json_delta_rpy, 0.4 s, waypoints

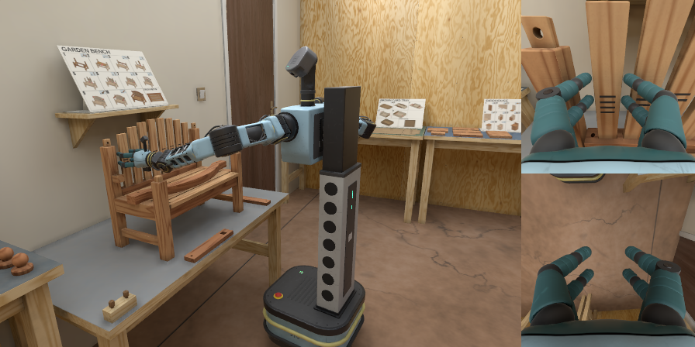R 215 -470 298, 0 0 -100, 100 -1 0, 44, tips 19 -30 131, 19 30 131, -19 30 131, -19 -30 131. L 595 542 364, 99 12 -1, 12 -99 -1, 41, tips 18 28 130, 19 -30 131, -19 -30 131, -19 28 131. Base. Camera -598 1311 648, 55 -79 -27, -83 -56 -3

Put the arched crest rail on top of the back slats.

{"right": {"position": {"x": -0.2, "y": 0.0, "z": 0.0}, "thumb": {"thumb_x": 0.0, "thumb_y": -0.1, "thumb_z": 0.0}, "middle": {"middle_x": 0.0, "middle_y": 0.1, "middle_z": 0.0}, "ring": {"ring_x": 0.0, "ring_y": 1.5, "ring_z": 0.0}}, "left": {"position": {"x": -55.2, "y": -25.5, "z": 0.0}, "rotation": {"roll": 3.2, "pitch": 5.5, "yaw": -5.4}, "grip": 0.39, "thumb": {"thumb_x": 0.0, "thumb_y": 2.0, "thumb_z": 0.0}, "index": {"index_x": 0.0, "index_y": 0.5, "index_z": -0.1}, "middle": {"middle_x": 0.0, "middle_y": 0.5, "middle_z": -0.1}, "ring": {"ring_x": 0.0, "ring_y": 2.2, "ring_z": 0.0}}, "base": {"forward": 0.3, "left": -0.3, "turn_left": 0.0}}
